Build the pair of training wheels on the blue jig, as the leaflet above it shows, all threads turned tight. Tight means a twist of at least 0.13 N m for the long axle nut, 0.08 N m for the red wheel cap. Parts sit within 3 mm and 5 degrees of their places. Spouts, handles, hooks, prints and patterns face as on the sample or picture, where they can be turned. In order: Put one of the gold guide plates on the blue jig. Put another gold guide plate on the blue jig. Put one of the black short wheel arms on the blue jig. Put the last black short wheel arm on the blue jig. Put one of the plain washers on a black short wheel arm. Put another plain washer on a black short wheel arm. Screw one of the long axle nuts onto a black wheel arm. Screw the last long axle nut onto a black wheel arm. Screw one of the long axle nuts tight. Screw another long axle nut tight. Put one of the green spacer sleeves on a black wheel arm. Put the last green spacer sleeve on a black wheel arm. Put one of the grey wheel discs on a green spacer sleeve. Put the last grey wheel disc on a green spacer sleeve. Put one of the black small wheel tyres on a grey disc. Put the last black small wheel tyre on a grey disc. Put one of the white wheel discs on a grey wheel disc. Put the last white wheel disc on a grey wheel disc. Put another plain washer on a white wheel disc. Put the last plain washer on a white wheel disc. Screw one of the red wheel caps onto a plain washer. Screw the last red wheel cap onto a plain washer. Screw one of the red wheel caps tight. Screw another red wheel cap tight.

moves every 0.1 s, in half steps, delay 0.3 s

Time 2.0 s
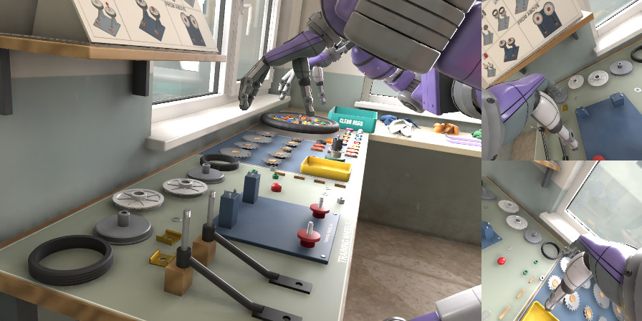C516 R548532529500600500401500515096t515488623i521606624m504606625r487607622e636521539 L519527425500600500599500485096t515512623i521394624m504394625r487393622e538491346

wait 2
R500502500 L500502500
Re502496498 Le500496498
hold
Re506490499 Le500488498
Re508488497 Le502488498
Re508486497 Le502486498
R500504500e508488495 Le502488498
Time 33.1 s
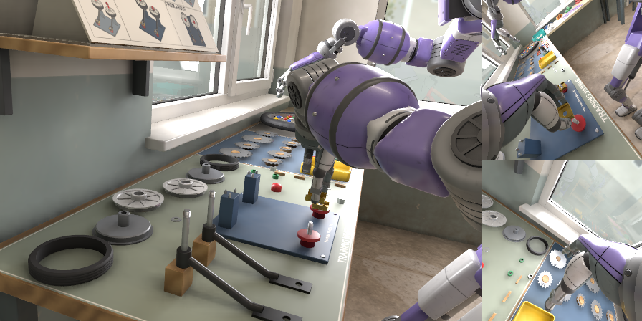C516 R547532540500600500406500533096t515488623i521606624m504606625r487607622e644493525 L541566414501600501466501406029t515477624i524433625m506433625r490458556e558523324

hold
hold
hold
Lt501482496m500508498r500499499
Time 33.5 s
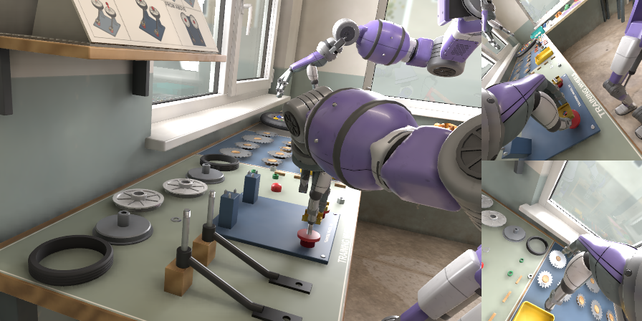C516 R547532540500600500406500533096t515488623i521606624m504606625r487607622e644493525 L541572414501600501466501406029t515477624i524433625m506433625r490458556e559524325

hold
L498502500
L496506500500498500500
L498510500
L500514500
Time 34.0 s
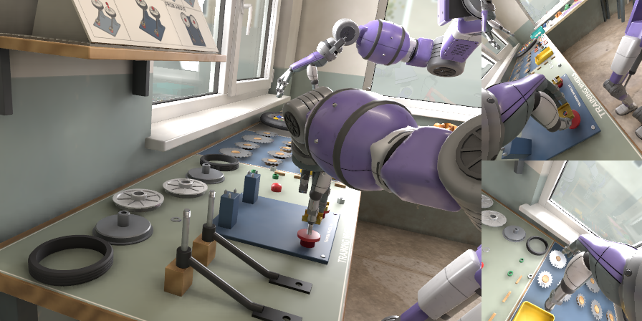C516 R547532540500600500406500533096t515488623i521606624m504606625r487607622e644493525 L541572414501600501466501406029t515477624i524433626m506433626r490457556e559524325

L500520500
L500524500
L500524498
L500520498
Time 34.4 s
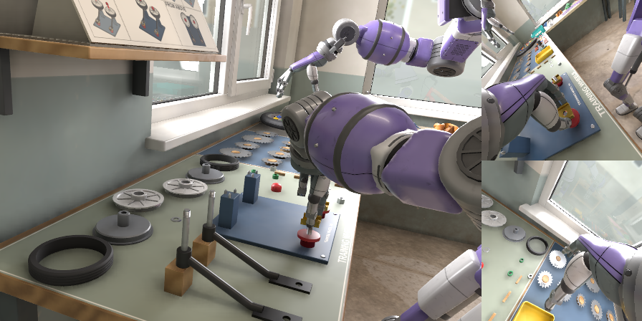C516 R547532540500600500406500533096t515488623i521606624m504606625r487607622e644493525 L541574414501600501467501405029t515477624i524433626m506433626r490457555e560524325

L500512500
hold
hold
Lt500487497i499507498m500506498
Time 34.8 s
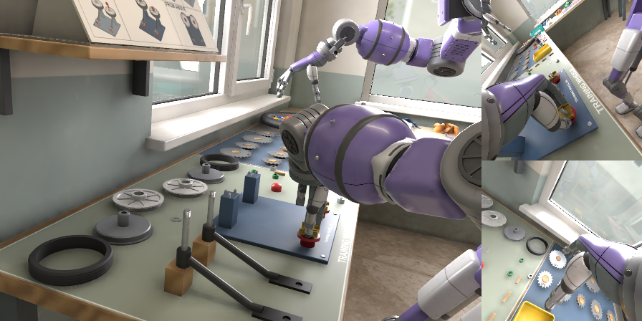C516 R547532540500600500406500533096t515488623i521606624m504606625r487607622e644493525 L541579414501600501467501406029t515477624i524433626m506433626r490457555e561525326

Lt500496499i500503499m500502499
Lt500501500i500499500m500499500
L500498500t500501500i500498500m500499500
L500486500t500501500i500498500m500498500
L496472498500500502500t500502500i500498500m500498500
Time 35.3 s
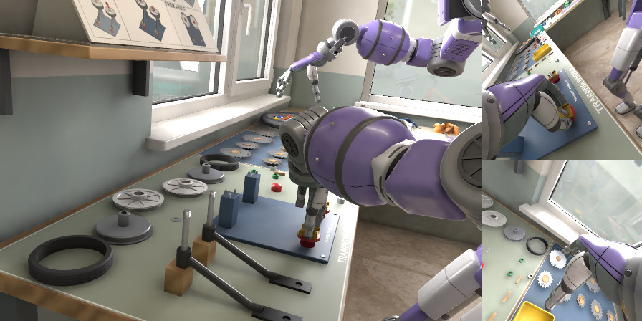C516 R547532540500600500406500533096t515488623i521606624m504606625r487607622e644493525 L541580414501600501467501406031t515478624i524432625m506432626r490457555e561525326

L485462487501500506500t500505500i500494500m500494500r500501502
L470458475503500512500t500506500i500492500m500492500r500501505
L449464461506500519500t500504500r500501505
L436474448510500525500r500501505
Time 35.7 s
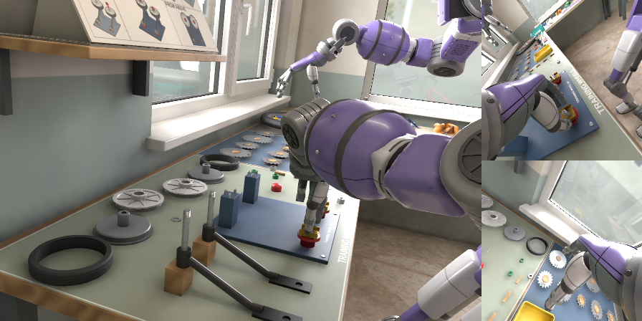C516 R547532540500600500406500533096t515488623i521606624m504606625r487607622e644493525 L540576413500600501467501406035t515480625i524430626m506430626r490457556e560524325

L429486442510500529500r500501505
L427498441510500529500r500501504
L427508443510500529500r500501503
L430516446508500527500
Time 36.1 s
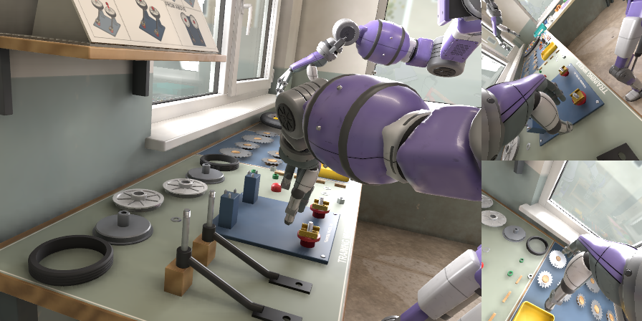C516 R547532540500600500406500533096t515488623i521606624m504606625r487607622e644493525 L528569404484599506467501406047t515484625i524422626m506422626r490458562e559517316

L442524455506500521500
L459530468505498514500
L475530482
L493524493500500502500
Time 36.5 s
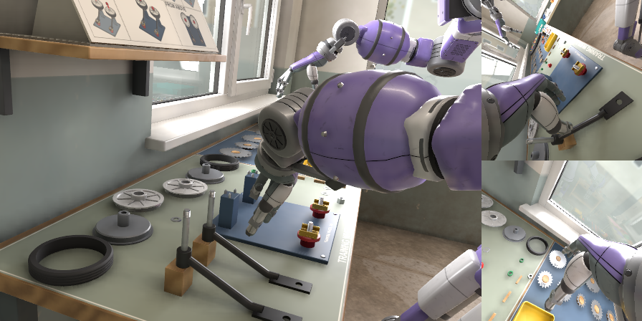C516 R547532540500600500406500533096t515488623i521606624m504606625r487607622e644493525 L511571392464592513467500406048t515485625i524422626m506422626r490460566e561508307

L500514498
hold
hold
hold
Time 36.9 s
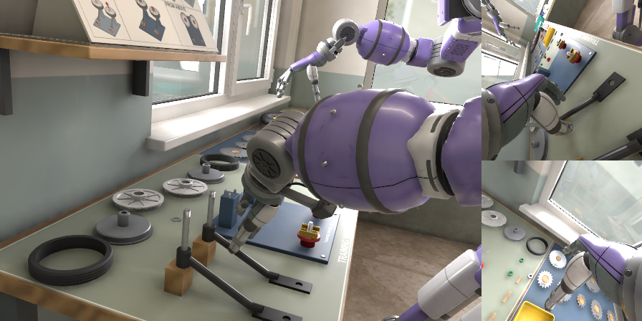C516 R547532540500600500406500533096t515488623i521606624m504606625r487607622e644493525 L508576389460591514467500406048t515485625i524422626m506422626r490460566e562509308

L500514502t500494500i500505500m500506500
L500528502t500489500
L500530502t500495500i500505500m500506500
L502522500t500496500i500505500m500506500
L502514500i500501500m500501500
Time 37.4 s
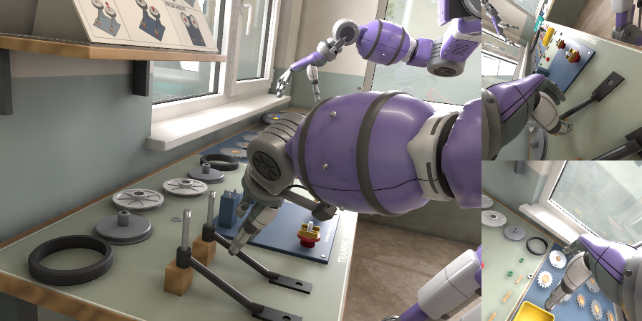C516 R547532540500600500406500533096t515488623i521606624m504606625r487607622e644493525 L508578389460591514467500405042t515482625i524425626m506425626r490460566e562511309

Lt500492498i500503499m500503498r500500499
L500500500t500499500i500501500m500502500r500500501
Lt500494499i499504499m500505499r500500499
Lt500500501i500501501m500501501r500500501
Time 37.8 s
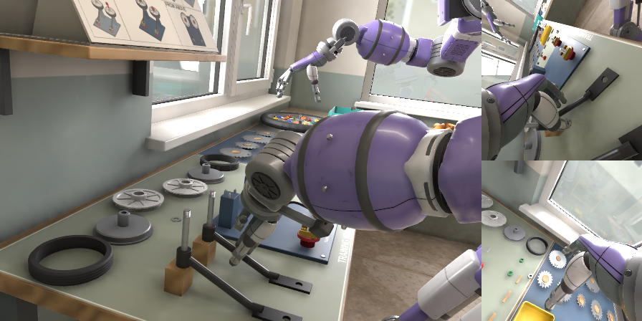C516 R547532540500600500406500533096t515488623i521606624m504606625r487607622e644493525 L508582389460591514467500405032t515477625i524429626m506431626r490460566e563512310

L500500500500502500500t500497500i500504500m500504500
Lt500497500i500504500m500504500
L498500500t500496500i500506500m500505500
Lm500505500
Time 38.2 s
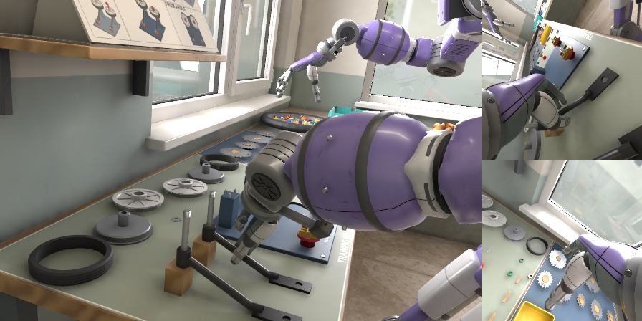C516 R547532540500600500406500533096t515488623i521606624m504606625r487607622e644493525 L508582389460591514467500406024t515472624i523432625m506434625r490460566e563512310

Lt500497500i500505500m500505500
Lt500496500i500505500m500505500
Li500505500m501500500
Lt500501500i500505500m500499500
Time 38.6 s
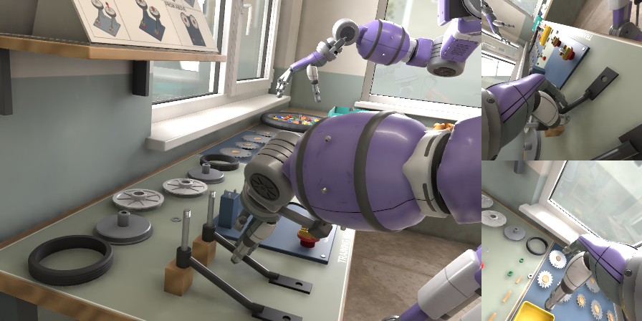C516 R547532540500600500406500533096t515488623i521606624m504606625r487607622e644493525 L508582389461591514466500406015t515468624i524438626m506439625r490460566e562512310

Lt500497499i500502499m500503499
Lt501489497i499505498m499507498r500500498
Lt502481494i498507497m499509496r500500497
L500498500t502479493i498509497m499509496r500500497
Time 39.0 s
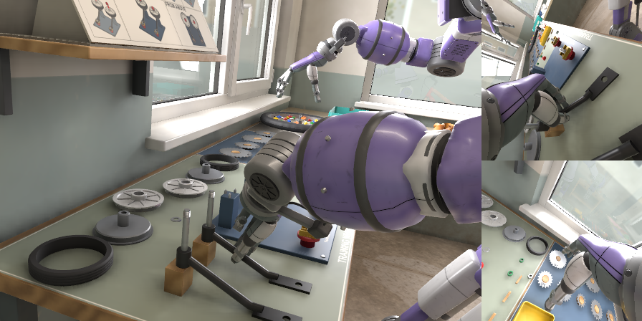C516 R547532540500600500406500533096t515488623i521606624m504606625r487607622e644493525 L508582389461591514467500406011t515467625i524443626m507441626r490460566e562512310

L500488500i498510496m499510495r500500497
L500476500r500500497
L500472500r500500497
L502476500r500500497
